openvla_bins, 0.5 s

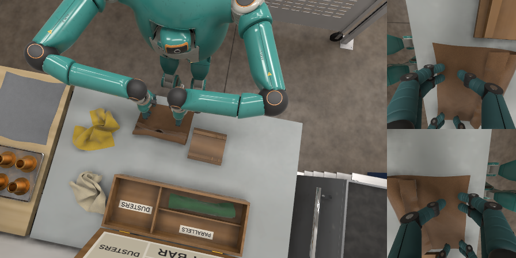R -191 -91 951, 0 17 99, 21 -96 16, 22, tips 0 -19 144, 12 20 145, -12 20 145. L -53 -61 948, 0 18 98, -22 96 -17, 22, tips 0 19 143, 12 -20 145, -12 -20 145. Base. Camera 1804, 0 -17 -99

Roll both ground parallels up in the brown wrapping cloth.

128 128 131 126 128 126 59 128 128 128 128 128 128 128 128 128 128 129 130 129 127 127 58 128 128 128 128 129 128 128 128 128 128 128 128
